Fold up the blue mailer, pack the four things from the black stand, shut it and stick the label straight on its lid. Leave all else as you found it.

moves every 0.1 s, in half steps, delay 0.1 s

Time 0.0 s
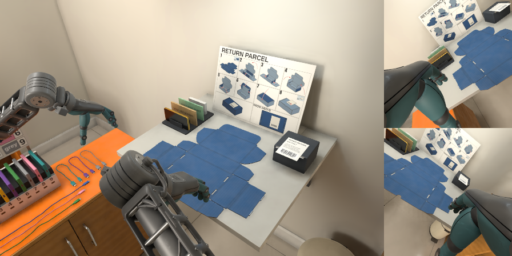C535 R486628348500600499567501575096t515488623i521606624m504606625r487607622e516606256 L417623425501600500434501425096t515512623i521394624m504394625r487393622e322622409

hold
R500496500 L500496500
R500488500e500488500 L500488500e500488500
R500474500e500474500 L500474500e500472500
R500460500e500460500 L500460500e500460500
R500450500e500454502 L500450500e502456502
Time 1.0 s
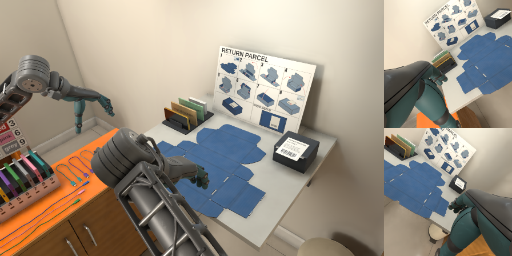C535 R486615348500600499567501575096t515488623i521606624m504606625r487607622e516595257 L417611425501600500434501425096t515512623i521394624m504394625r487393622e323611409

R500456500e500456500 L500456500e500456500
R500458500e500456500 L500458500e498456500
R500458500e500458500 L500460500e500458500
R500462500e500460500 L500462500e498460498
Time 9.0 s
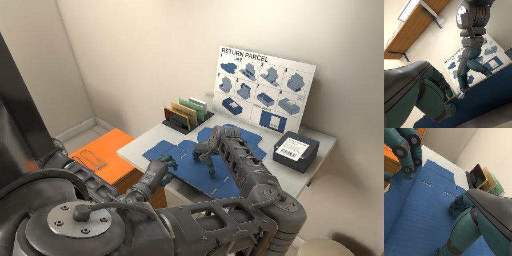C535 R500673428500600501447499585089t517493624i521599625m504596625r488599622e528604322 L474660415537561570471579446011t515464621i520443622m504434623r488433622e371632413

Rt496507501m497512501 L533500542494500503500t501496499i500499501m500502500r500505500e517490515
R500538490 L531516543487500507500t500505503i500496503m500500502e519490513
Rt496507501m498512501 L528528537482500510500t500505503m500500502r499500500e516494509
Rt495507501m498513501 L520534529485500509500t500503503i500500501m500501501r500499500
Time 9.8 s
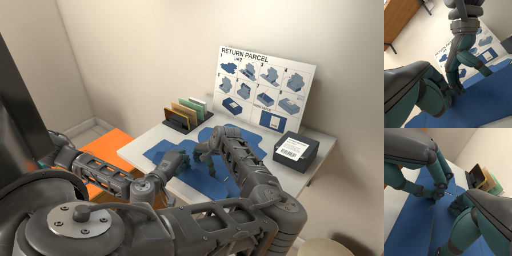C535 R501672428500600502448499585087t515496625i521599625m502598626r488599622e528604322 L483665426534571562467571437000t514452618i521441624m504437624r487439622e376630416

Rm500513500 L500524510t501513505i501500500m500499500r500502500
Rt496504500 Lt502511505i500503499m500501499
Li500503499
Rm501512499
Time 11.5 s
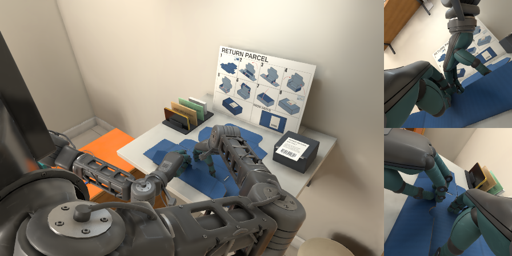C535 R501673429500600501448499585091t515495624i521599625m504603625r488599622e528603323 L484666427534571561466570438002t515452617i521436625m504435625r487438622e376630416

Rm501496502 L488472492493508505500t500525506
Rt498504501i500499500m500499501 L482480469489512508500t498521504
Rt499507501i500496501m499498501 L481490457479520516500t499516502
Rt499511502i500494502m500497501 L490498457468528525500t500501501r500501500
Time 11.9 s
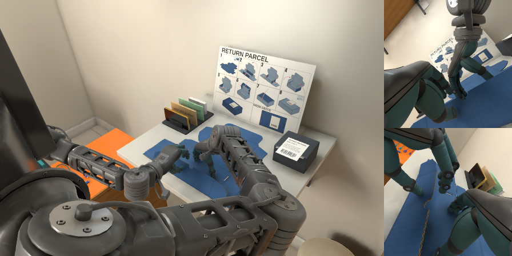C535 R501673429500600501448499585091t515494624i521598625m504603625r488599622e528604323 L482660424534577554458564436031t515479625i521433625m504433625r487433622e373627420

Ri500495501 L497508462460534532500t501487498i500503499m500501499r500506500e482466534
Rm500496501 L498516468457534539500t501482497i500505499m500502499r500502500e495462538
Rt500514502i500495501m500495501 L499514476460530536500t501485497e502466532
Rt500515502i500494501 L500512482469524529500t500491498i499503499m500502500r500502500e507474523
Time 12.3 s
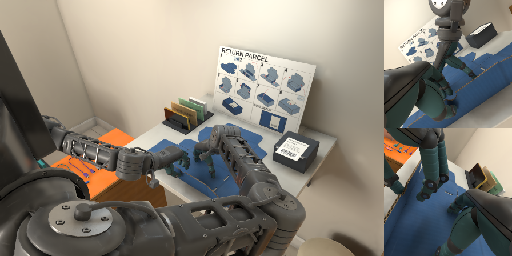C535 R501673429500600501448499585090t515495625i521596626m504603625r488599622e528603323 L481662416523594524432533435018t516468623i521437625m504435624r487436622e369621426

L497508486483514516500t500494498i499503499m500502500
Rt500516502 L496506493t500494498i500503499m500503499r500504500
Lt501494498i500503499
Lt501495499i500503500m500502500
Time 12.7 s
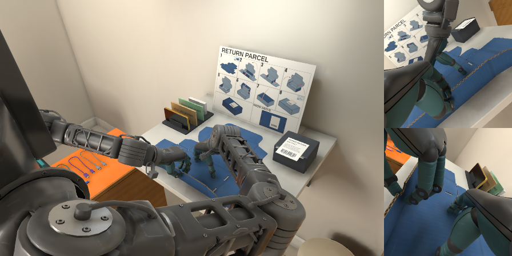C535 R501673429500600501447499585090t516495625i521596626m504603625r488599622e527603323 L481663414515598513424520438007t516461621i521441623m504437624r487439622e370618429

Lt501494498i500503499m500502500r500501500
Lt501494498i500503499m500502500r500501500
Lt501492498i500504499m500503500r500502500
Lt500495499i500503500m500502500
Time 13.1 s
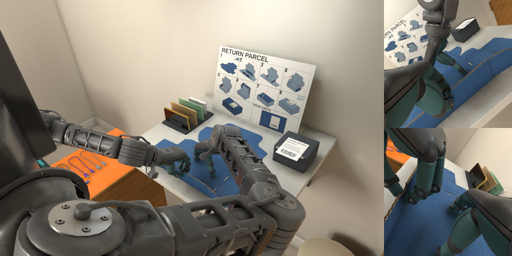C535 R501673429500600501447499585090t516495625i521596626m504603625r488599622e527603323 L481663414515598512424520438002t516458621i521442623m504440624r487441622e370618429

Lt500495499i500504500r500502500
Lt500495499i500506499m500502500r500502500
Lt501494498r500502500
Lt501493498i500506498m500502500r500502500
R498532482t500515502 Lt502487495i499509497m500503499
R504502479t500511502i500497501m500496501r500501500 Lt502484493i499511496m501504499
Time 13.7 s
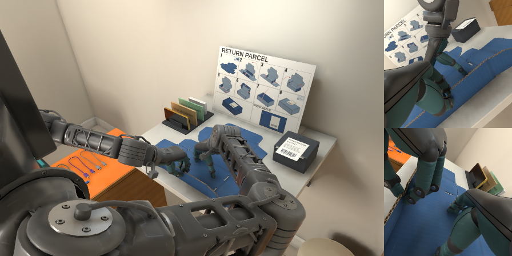C535 R501673429500600501447499585090t516495625i521596626m504603625r488599622e527603323 L481663414515598513424520438000t516457622i521443624m504443624r487444622e370618429

R511468473t500502501i500502500m500497501r500502500 L497502494498500500500t502483492i499512495m501504498
R523430471500500500500t500492498i500507499m500499500r500503500 L490498482t502482491i499515494m500505498r500502500
R537408470504502501500t500492498i500504499m500498500r500499500e544458455 L482494469496500501500t502481491i499516494
R558434454511504502500t500500499i500499500m500499500e547468428 L478490460496500499500t502480490i500517493m500505498
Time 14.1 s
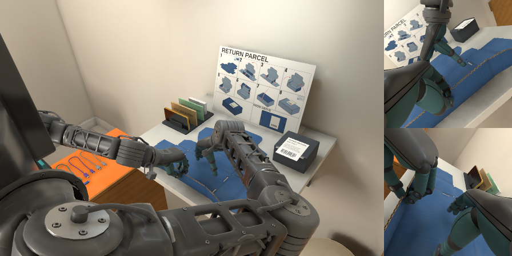C535 R504663424500600500447500585089t515496625i521599626m504601625r488602622e531601319 L479663412515598512424519438000t516456622i520443624m504444624r487445622e369618429

R577472434515506505500t500500499i500499500m500498500 L475488456494500499500t503478489i500517493m501506498
R590502419520508506500t500506501i500498500m500498500 L475486458494500499500t503476488i500518492r500501500
R598510416524508508500t500498500i500501500m500499500 L479480463491500498500
R602514417524508508500 L484472471487500496500t503474487i499519492m500507497r501505498
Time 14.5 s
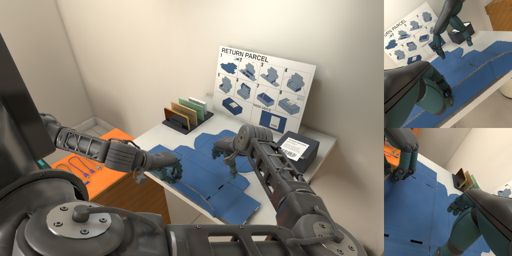C535 R519657411497599512452488587084t515498625i521597626m504598625r488599622e540597301 L474660403516598507424517437000t517456622i522443625m505445624r487446622e367619427

R602516417524510508500i500501499 L487466474485500497500e491490506
R602516417524510506500 L492462479485500495500e492488510
R602518417524510506500 L495464483485500495500t500471484r501506497
R602516417524510506500 L496476491
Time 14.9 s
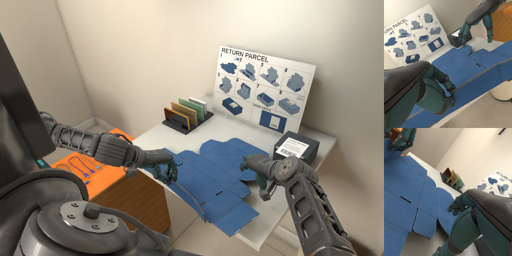C535 R540660394494595529458471586088t515495625i521598625m504598625r488599622e540599278 L472653398520598498425513435000t519458623i529447624m504446624r488446622e365618428

R598516418522508506500e479514437 L497490496496500499500i491517491
R584514428520508506500e483510454
R565510446515506505500
R535506473509504502500 Li500519491r500503499
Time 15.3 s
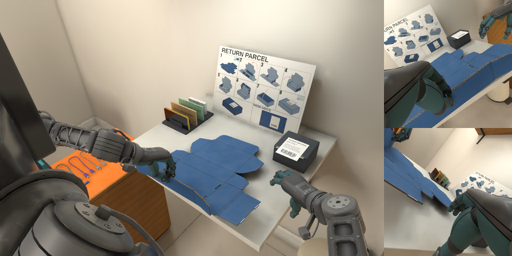C535 R558662379492590543465457583088t515495625i521598625m504598625r488599622e536602265 L472650397521598494425512435000t516456622i519444625m504446624r488449621e364617429

R513504491 Lt504473485r500499501
hold
hold
Lm501505498r500503499
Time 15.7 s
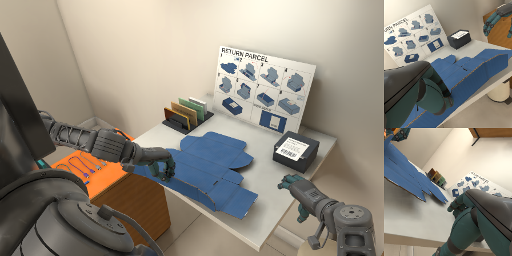C535 R561663377492589546466455583088t515495625i521598625m504598625r488599622e535603263 L472650397520598494425512435000t516456622i516444625m504446624r488449621e364617428

hold
Rt505502501i500503500m500501500
Rt531519500i502515495m500509500r500503499
Rt554549488i503528487m500525496r498515497 Lt503473485i503520491r500501500
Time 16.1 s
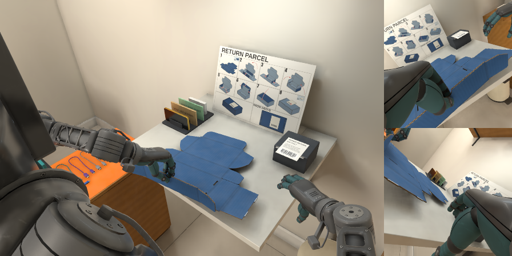C535 R561663377492589545466455583089t518496625i521600625m504599625r488599622e535603263 L472651397520598494425512435000t516456622i517444625m505446624r488450621e364617428

Rt552574469i505536478m501538489r497529490
Rt519583454i504530477m501543479r496536481
Rt488565460m501528483r497528481 Lm500504498r500499500
Rm500513489
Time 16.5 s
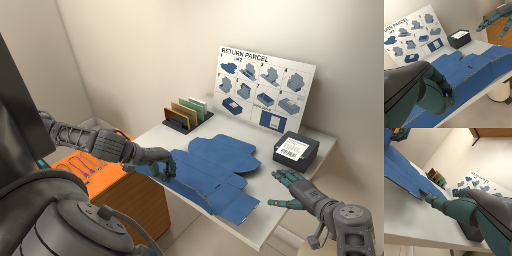C535 R561663377492589545466455583048t576579590i526639602m504645611r484633608e535603263 L472651397520598494425512435000t517456622i523444625m505446624r488448622e364617428

Rt487513492m500505494r499507493 Lt501473485r500502499
Rt492504499 Lr501505498
R501518506
R505552513
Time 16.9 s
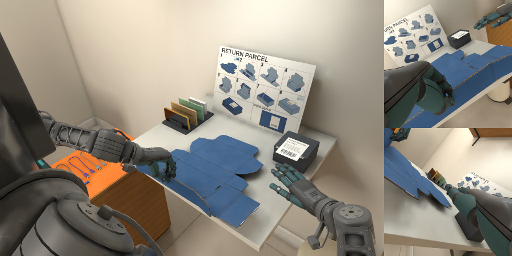C535 R561663377492589545466455583030t557603575i526643597m504653602r483644598e535603263 L472651397521598494425512435000t517456622i523444625m505445624r488448622e364617428

R505586524t500501499
R506604531500498500500
R492592544500492500500e481548587
R473562558500484500500e485528589
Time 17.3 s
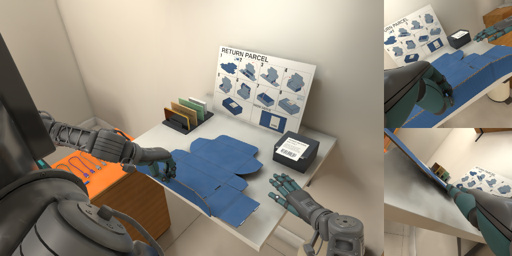C535 R562680382491589546465454582029t556604574i526643597m504653602r483644598e532612273 L472651397520598494425512435000t517456622i523444625m505445624r488448622e364617428

R453530570500478498500t501500500e490514585
R440510579500474498500e489508588
R431502583500472498500e489502588
R429500583500472500500t499500500
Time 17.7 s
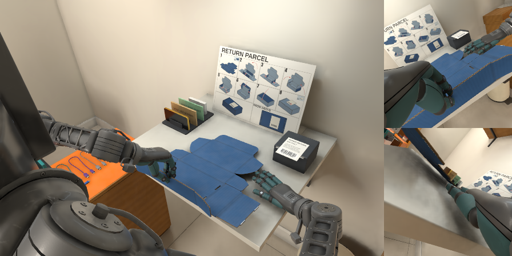C535 R552686397484588544452454575030t557604574i526643597m504653602r483644598e529617291 L472651397520598495425512435000t517456622i523444625m505445624r488448622e364617428

R426502582500474500500 Lt500473485i497521490r500502499
R426500580500476500500
R429500575500480500500 L502508498502502498500i498522489m500503499r500499500
R437500565498484500500t498501500i502501499 L503524493507502495500
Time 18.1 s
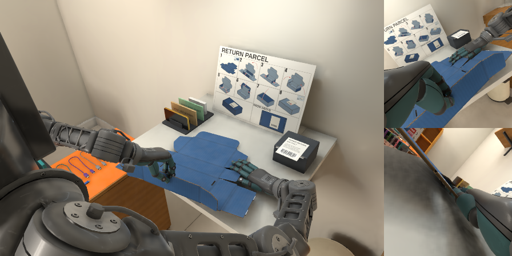C535 R537686413477588541440454565030t557603575i525643597m504654601r483644598e524616310 L472651397520598495425512435000t517456622i519443625m505447623r488451620e364617428

R454500544498488498500t500501499 L504536489511502494500m500501500r500500499
R472500522i503500501 L504540487513502493500
Rt500502497i504498503 L506538491515502491500
Rt499503495i505497504 L507538493517502491500t498474486i501522489m500504497
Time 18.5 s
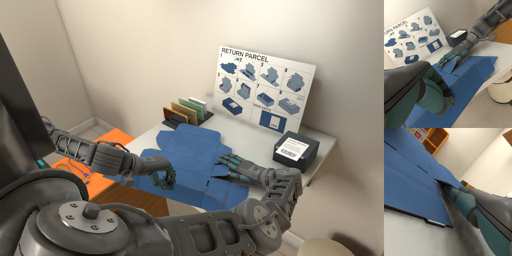C535 R530686421474589538436455562035t556601579i524647592m504654601r483644598e519614324 L471658394523597501425518437000t519456622i519442625m505448623r488451620e363620426

Rt500504493i505495506 L507530496513502491500t498486494i501512496m500502499
R494502499t499505492i505494506 L508516500t499500500i500499500m500499501
Rt499506491i505494507 L509504506t499501499i499497500m500496501r500497500
Ri505495506 L509500506504500497500t498501499i499495500m500494501r500496500
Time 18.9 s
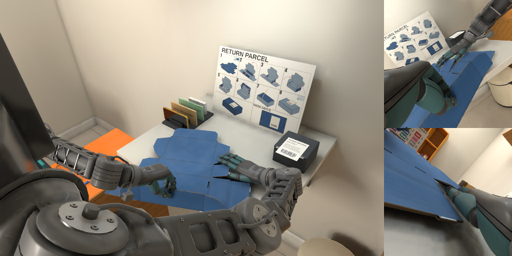C535 R530686421474589538436455562033t557601578i526645595m504654601r483644598e519614324 L472662393526596506425524438000t520461624i519442625m505449623r488451619e362623423

Rt497505493 L507502507t499496498i500498500m500497500r500498500
Rt495505494 L505506505504498499500t499499499i500498500m500497500r500497500
Rt494505494i502495505 L505508507504496501500t498508500i501494500m500491501r500490501
Rt493506494i502495506m500499501 L507510507506494501500t497512501i501495500m500490502r500489501
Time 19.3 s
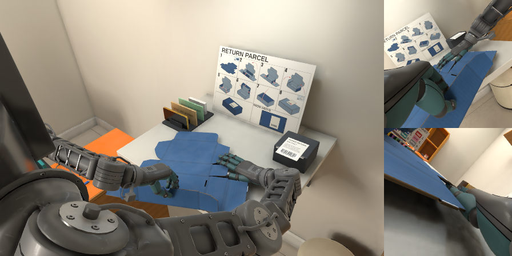C535 R530686421475589539435455561032t559602575i528645595m504654601r483645598e519614323 L473663394527596509426526438007t519463623i518438625m505444623r488447619e363623423

Rt494505494 L509510506506492501500t496515501i502493500m500488502r500486502e517508495
Rt493505494i501495506 L507512505506492501500t496513501r499490501e517508495
Rt491506494m500499502 L507510507506492501500t496513500i501494500m499492500r499490501
Rt493505494 L507510507506492499500t497509500
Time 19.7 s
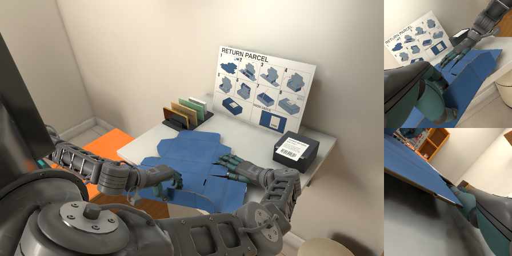C535 R530686421475589539435455561031t558603574i527644596m504653602r483645598e519615323 L474665396526596514429528435034t515480624i520430625m505431625r488431621e366625421

Rm501500500 L507510505504492499500t498508500i500494500m500494500r500493500
Rt493505495 L507510505504494501500t499504500m500496500
Rt489506496m500500499 L509510506504494501500t501501500i500494500m500493500r500494500
L509510506506492501500t502498500m500493500
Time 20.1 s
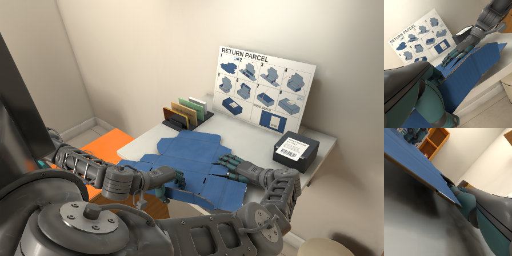C535 R530686421475589539435455561030t558603573i527643597m505653602r483645598e519615322 L476667397525595518432530433049t513489624i521424625m504425625r487423621e368627419

Rt491505496 L507512505506492501500t502500500i500494500m500490500r500494500
Rt491505496i503495505 L507512505506492501500m500492500
L507512507504494501500t501504500i500494500m500493500r500495500
Rt490505497 L507516505504494501500i501495500m500499501
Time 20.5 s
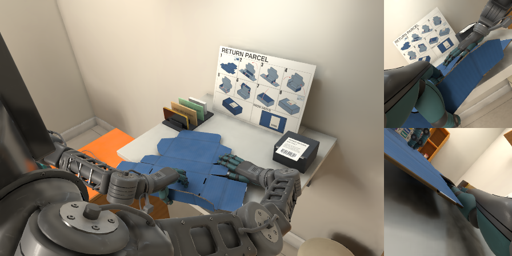C535 R530686421475589539435455561029t557604574i526643597m504653602r483645598e519615322 L478669398523594524436533431058t515489624i521418625m504414625r487417621e371629417

L504524501t501507501i501492500m500498501r500495500
Rt489505497i504496505 L500538498
L497536496t500504500i500497500m500499500
Rt489506495i504496505 L498522498i500501500
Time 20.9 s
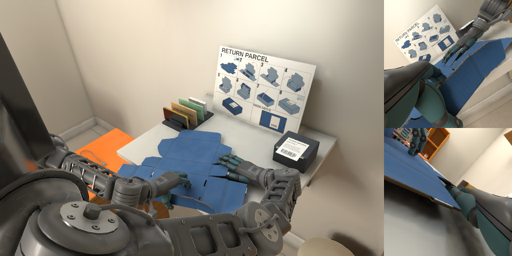C535 R530687421475589539435455561031t557602576i526643597m504653602r483645598e519615322 L478674399523594526438535430071t516497625i521410625m504411625r487412622e372631415

Lt500495500i499504500m500502500r500504500
Rt488507493i505496504 Lt500490500i499506500m500504500
Rt488508493 Lt500489500i500506500m500505501r500505500
R495486495t488508492 L496522499t500493500r500502500e500498502
